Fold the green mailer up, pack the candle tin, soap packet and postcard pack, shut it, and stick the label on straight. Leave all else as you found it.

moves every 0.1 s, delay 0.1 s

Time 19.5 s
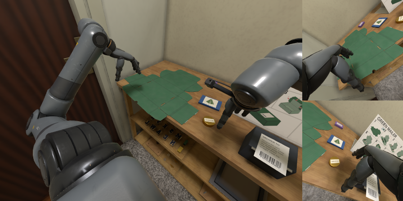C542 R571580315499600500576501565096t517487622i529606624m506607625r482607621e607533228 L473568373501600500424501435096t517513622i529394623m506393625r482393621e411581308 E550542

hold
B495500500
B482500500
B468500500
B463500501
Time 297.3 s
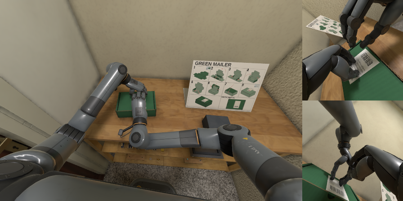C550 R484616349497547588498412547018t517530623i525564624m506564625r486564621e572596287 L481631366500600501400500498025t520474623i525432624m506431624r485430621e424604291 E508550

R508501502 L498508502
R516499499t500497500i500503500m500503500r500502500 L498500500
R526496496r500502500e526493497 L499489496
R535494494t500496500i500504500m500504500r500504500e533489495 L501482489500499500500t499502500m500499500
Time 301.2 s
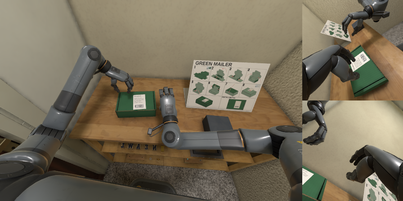C550 R517608346497547588498412547034t517521623i526572624m506572625r485572621e603582278 L463607359500600500400500494039t517481624i526425625m506425625r485425621e411597286 E508550

hold
hold
hold
hold
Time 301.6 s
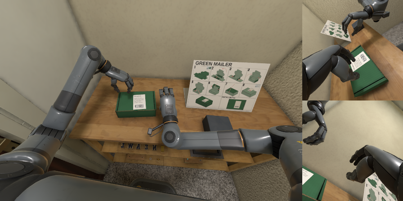C550 R517608346497547588498412547034t517521623i526572624m506572625r485572621e603582278 L463608359500600500400500494039t517481624i526425625m506425625r485425621e411597286 E508550

hold
hold
hold
hold
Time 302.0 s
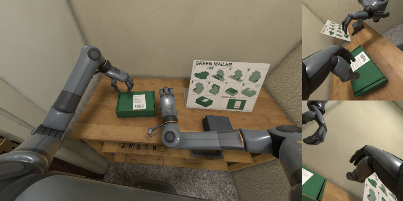C550 R517608346497547588498412547034t517521623i526572624m506572625r485572621e603582278 L463608359500600500400500494039t517481624i526425625m506425625r485425621e411597286 E508550

done
